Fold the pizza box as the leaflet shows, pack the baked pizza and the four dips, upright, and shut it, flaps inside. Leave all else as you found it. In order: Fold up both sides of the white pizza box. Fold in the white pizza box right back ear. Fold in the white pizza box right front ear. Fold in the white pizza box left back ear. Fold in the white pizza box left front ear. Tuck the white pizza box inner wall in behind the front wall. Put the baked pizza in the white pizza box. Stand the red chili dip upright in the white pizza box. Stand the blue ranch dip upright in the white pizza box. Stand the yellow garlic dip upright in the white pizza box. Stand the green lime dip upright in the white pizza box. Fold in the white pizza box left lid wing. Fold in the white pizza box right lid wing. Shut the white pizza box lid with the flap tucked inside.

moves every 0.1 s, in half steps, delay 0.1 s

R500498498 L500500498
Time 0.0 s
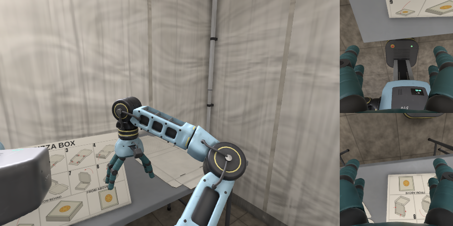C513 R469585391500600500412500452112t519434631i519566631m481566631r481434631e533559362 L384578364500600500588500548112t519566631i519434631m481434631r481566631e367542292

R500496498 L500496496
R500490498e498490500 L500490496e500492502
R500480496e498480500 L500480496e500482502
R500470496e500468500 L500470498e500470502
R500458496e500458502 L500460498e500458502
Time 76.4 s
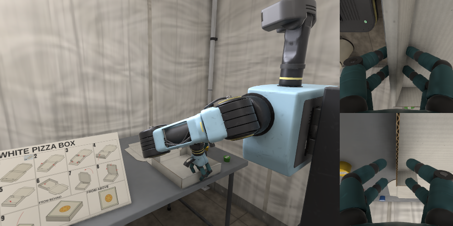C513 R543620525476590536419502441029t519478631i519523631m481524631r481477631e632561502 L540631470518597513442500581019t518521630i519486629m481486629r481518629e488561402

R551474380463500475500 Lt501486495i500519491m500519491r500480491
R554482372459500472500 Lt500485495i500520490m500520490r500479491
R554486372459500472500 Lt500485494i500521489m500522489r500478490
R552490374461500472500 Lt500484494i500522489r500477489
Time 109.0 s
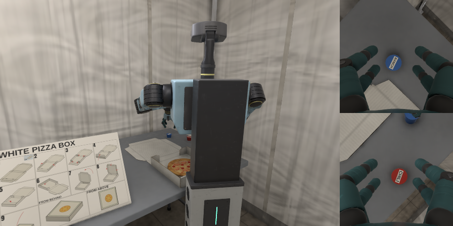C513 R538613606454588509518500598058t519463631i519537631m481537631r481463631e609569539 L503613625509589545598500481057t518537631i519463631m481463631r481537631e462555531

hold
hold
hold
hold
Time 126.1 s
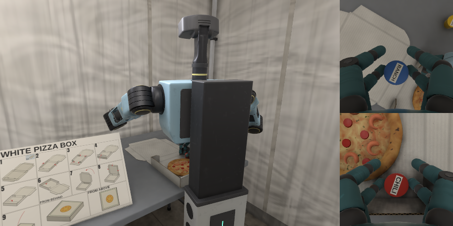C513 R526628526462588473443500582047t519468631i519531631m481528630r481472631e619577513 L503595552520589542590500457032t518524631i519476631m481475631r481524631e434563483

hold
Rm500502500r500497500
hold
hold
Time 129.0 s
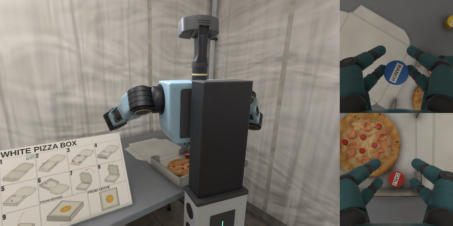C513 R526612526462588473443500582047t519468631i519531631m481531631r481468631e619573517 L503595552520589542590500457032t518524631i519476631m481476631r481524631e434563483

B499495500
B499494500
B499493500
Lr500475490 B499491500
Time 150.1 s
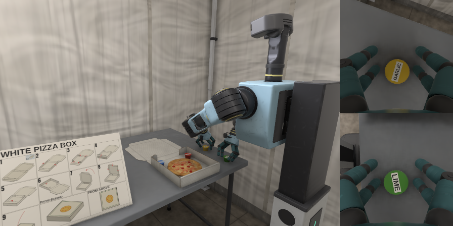C513 R584629519462588473443500582057t519463631i519537631m481537631r481464631e681573524 L564629563527589538582500442058t518537631i519463631m481463630r481537631e529567470

L498498496
R498498496
hold
hold
L500498496
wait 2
Rt500506500i500494500m500494500r500506500 Lt500494500i500506500m500506500r500494500
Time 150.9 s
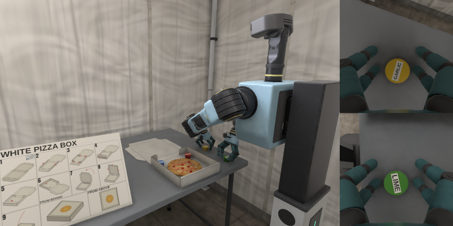C513 R584629519462588473443500582057t519463631i519537631m481537631r481464631e681573524 L564629563527589538582500442058t518537631i519463631m481463630r481537631e529567469

Rt500512500i500488500m500488500r500512500 Lt500488500i500512500m500512500r500488500
Rt500512500i500488500m500488500 Lt500488500i500512500r500488500
Rt500502500i500496500m500495500r500504500 Lt500497500i500505500m500504500r500496500
Rt500507498i500489498m500489498r500511498 Lt500493499i500511498m500511498r500489498
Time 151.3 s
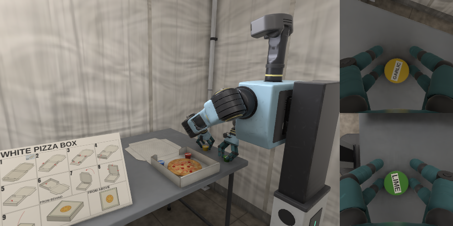C513 R584629519462588473443500582037t519474631i519527631m481528631r481473631e681573524 L564629563527589538582500442038t518526631i519473631m481473631r481527631e529567469

Rt500510497i500483495m500483495r500517495 Lt500498499i500503499m500503499r500496499
Rt500514496i500480494m500480494r500521494 Lt500492498i500511497m500511498r500489497
Rm500481494 Lt500490497i500514495m500517495r500482495
R500492498t500494503i500510504m500498501r500501501 L500492496t500490497i500515495m500519494r500481494
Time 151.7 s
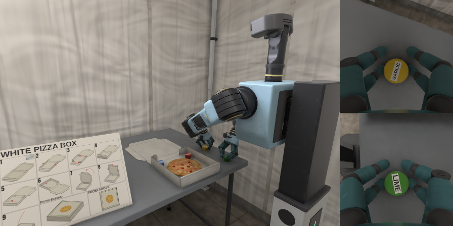C513 R584629519462588473443500582011t519484628i519512627m481526631r481475630e681573524 L564629563527589538582500442026t518522630i519480629m481474630r481526631e529567469

R500466498i500514505r500501501 L500466496t500504502i500493503m500502501r500498501
R500434498t500491503 L500434498i500488504
R500410496m500496500r500503500 L500408498e468470503
R500406496r500504500 L498404498m500504500e470466505
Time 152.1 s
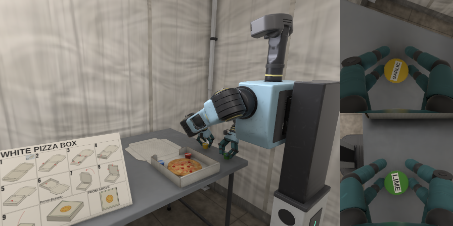C513 R584623519462588473443500582029t519477631i519522631m481527632r481473632e681572525 L564623563527589538582500442026t518522631i519480630m481473632r481527632e527566469

R500430496m500495499 L500428496r500496499
Rr500505499
Rm500495499r500506499 Lm500505499r500495499
Rr500506498 Lr500495499
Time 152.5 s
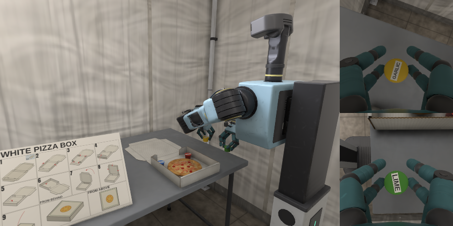C513 R584613519462588473443500582031t519476631i519523631m481526632r481473632e681569528 L564613563527589538582500442031t518524631i519476631m481474632r481526632e523562470

Rm500494498r500506498 Lm500506499r500494499
Rr500507498
Rm500493498
R491498491r500507498 L487498475502502500500m500507498r500493498
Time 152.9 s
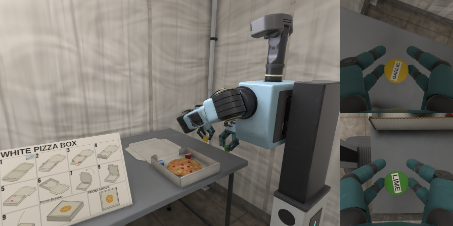C513 R584612519462588473443500582031t519476631i519523631m481526631r481474631e681569528 L564612563527589538582500442031t518524631i519476631m481474632r481526632e523561470

R474498480r500508498 L465498435502506500500
R459498470m500492498 L444498397500510500500
R448496463r500508498 L431498374500514500500m500508498r500492498
R448496461m500491498 L428500364498516498500e401514391
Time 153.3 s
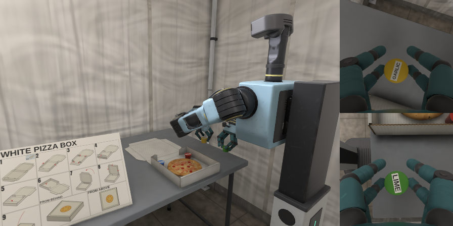C513 R580612516462588473443500582031t519476631i519523631m481526631r481474631e678571528 L558612553528588538580501440031t518524631i519476631m481474631r481526631e515564463

R450498461r500509498 L430500362498516498500e408504386
R450498463 L430500364498516500500m500509498r500491498
R450498463m500490498 L432502364498516500500
R448498463r500510498 L430500364498516500500
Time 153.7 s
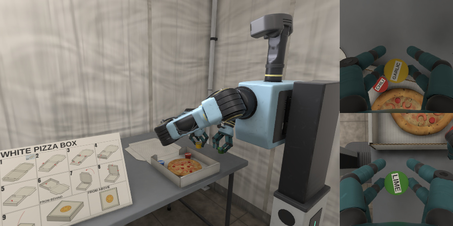C513 R571612510462588473443500582031t519476631i519523631m481526631r481474631e669577528 L547612531531588536574501433031t518524631i519476631m481474631r481526631e499566444

R448498461 L430500364498516498500r500490498
R448498463 L430500364498516498500m500510497
R450498463m500489497r500511497 L430500364498514500500
R450498463 L430500364498514500500r500490498
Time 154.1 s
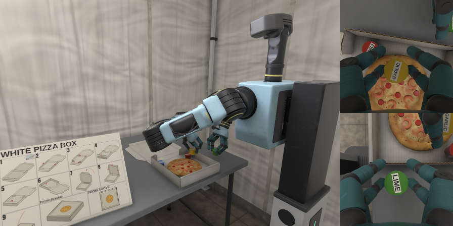C513 R563612504462589473443500582031t519476631i519523631m481526631r481474631e658581527 L535612509534588533568501427032t518524631i519476631m481474631r481526631e489563422

R450498463 L431500366498516500500m500510497r500489497
R450496463r500512497 L431500366498516500500m500511497
R450496463m500488497 L431500366498516498500
R457508468 L438510380500514498500r500488497
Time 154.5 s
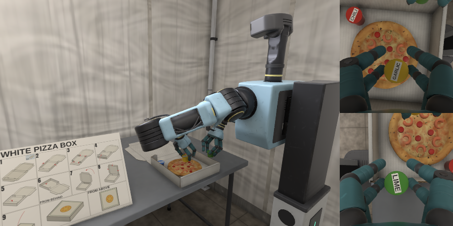C513 R554612498462589473443500582031t519476631i519523631m481526631r481474631e648584526 L524612487536588530562501422032t518524631i519476631m481475631r481526631e486553400

R467530475 L453530406500510500500
R481552486m500487497r500513497 L470552441
R493572493 L485572469498504500500m500512497
R500574498 L495574488r500487497
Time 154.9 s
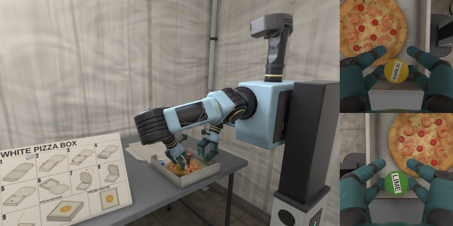C513 R548617494462589473443500582031t519476631i519523631m481526631r481474631e642586523 L516618472539588528558501418032t518524631i519476631m481475631r481526631e488542386

R502566498 L500566496
R502546500m500486497r500514497 L502546498
Lm500513497
Rm500486496 Lr500486496
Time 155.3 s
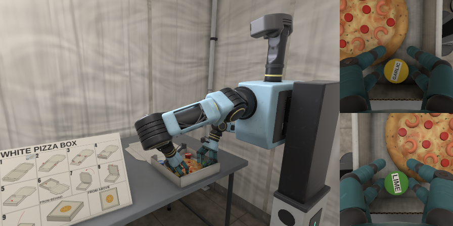C513 R548628494462589473443500582031t519476631i519523631m481525631r481475631e644588520 L515628471539588527557500418032t518524631i519476631m481475631r481525631e488546388

R504502500
Rm500485496r500515496
Lm500514497r500486496
hold
Rr500516495 Lr500485496
R504498500 Lm500515497
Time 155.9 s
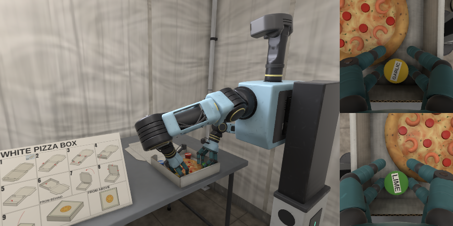C513 R548628494462588473443500582031t519476631i519523631m481525631r481474632e644588520 L515629471539588527557499418032t518524631i519476631m481475631r481525631e488547388

R504498502m500485495
Rm500484495r500516495
hold
Lm500516496
Rr500517495 Lr500484496
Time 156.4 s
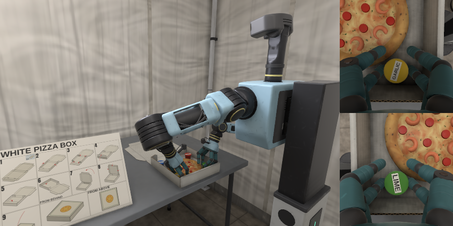C513 R548628494462588473443500582031t519476631i519523631m481525631r481475631e645588520 L515629471539588527557500418032t518524631i519476631m481475632r481525631e488547388

Rm500483495
Rt500494500i500507500m500489496r500511496 Lt500506500i500494500m500510496r500490496
Rt500492500i500508500m500492496r500508496 Lt500508500i500492500m500508497r500493497
Rm500493496r500507496 Lm500506497r500494497
Rm500494497r500506497 Lr500495498
Rm500495498r500505498 Lm500504498r500496498
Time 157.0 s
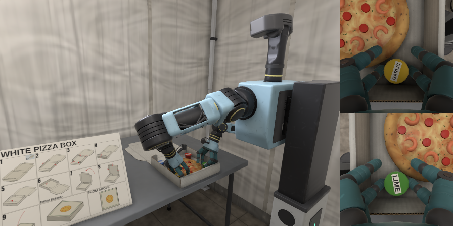C513 R548628495462588473443500582045t519469631i519530631m481526630r481474630e645588520 L515629471539588527557500418045t518531631i519470631m481474631r481526630e488547388

Rm500496499r500504499 Lm500504498r500497498
Rm500497499r500503499 Lm500503499r500498499
Rm500498500 Lm500502499r500499499
Rm500499500r500502500 Lm500501500r500499500
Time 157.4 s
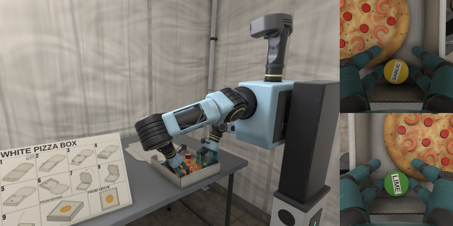C513 R548628494462588473443500582047t519468631i519531631m481526629r481474630e645588520 L515629471539588527557500418047t518531631i519469631m481474630r481526630e488547388

Rm500499501r500501500 Lm500499500r500501500
Rm500500501r500500501 Lr500501501
Rm500501501r500499501 Lm500498501r500502501
Rr500498501 Lr500503501
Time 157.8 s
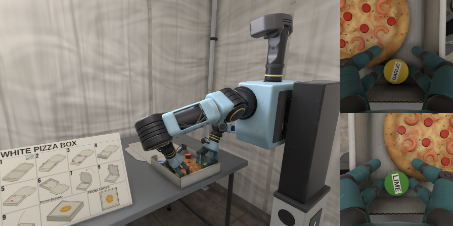C513 R548628494462588473443500582047t519468631i519531631m481528631r481473630e645588520 L515629471539588527557500418047t518531631i519469631m481472630r481527630e488547388

Rm500502500r500497500 Lm500497501r500503501
Rm500503500r500497500 L504500500r500503500
Rr500497500 L506500501m500497500r500504500
Rm500503500 Lm500498500
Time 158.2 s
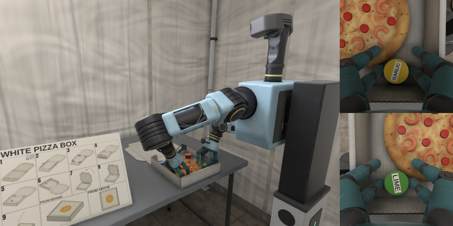C513 R548628494462588473443500582047t519468631i519531631m481529631r481470631e645588520 L515629471539588527557500418047t518531631i519469631m481470631r481530631e488547388

Lr500503500
Rm500503500
Lr500502500
Rm500503501
Lm500499500
hold
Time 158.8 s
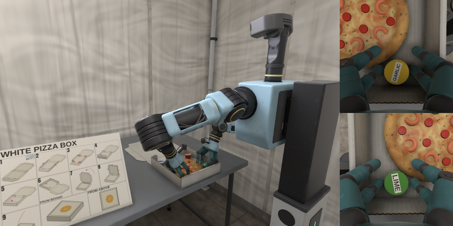C513 R548628494462589473443500582047t519468631i519531631m481532631r481469631e645588520 L516629472539588527557500418047t518531631i519469631m481469631r481532631e488547388

hold
hold
R504468498 L504468500
R504436498 L502436500m500499501
R502410500m500499500 L502410500r500500501
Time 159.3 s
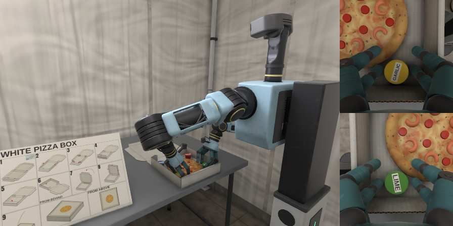C513 R548626494462588473443500582047t519468631i519531631m481533631r481469631e645588520 L516627472539588527557500418047t518531631i519469631m481468631r481533631e488547388

R502408500e478480524 L502406500m500500501r500499500
R502432500 L502432500m500501500
L502462500
hold
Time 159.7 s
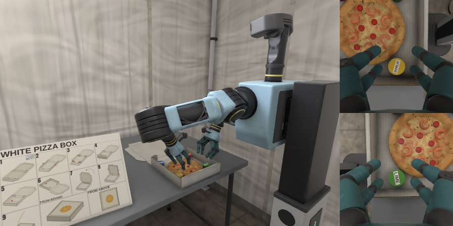C513 R548613494462588474443500582047t519468631i519531631m481533631r481469631e642585524 L516613471539588527557500418047t518531631i519468631m481468632r481532631e488540385

hold
hold
hold
L478498540506530518500
L452496579512558537500e480558578
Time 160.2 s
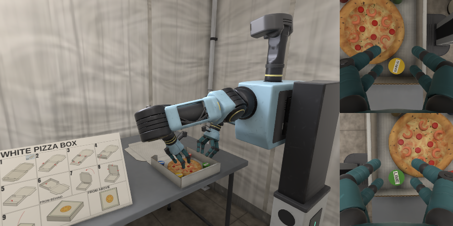C513 R548612494462588473443500582047t519468631i519531631m481532631r481469631e641585524 L516613471539588527557500418047t518531631i519468631m481468631r481532631e488539384

L431496611517582551500e477570611
L424496624518590557500e482562622
L424496626518594557500e489548630
L424494624514594557500
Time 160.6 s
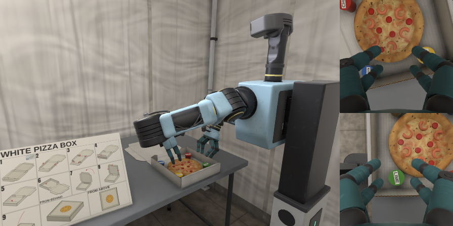C513 R548612495462589473443500582047t519468631i519531631m481532631r481469631e641585524 L506613486528594522520516403047t518531631i519468631m481468631r481532631e485549399

L424494624507596556500
L424496624501596554500
L424496624499598552500
L425500620497594553500
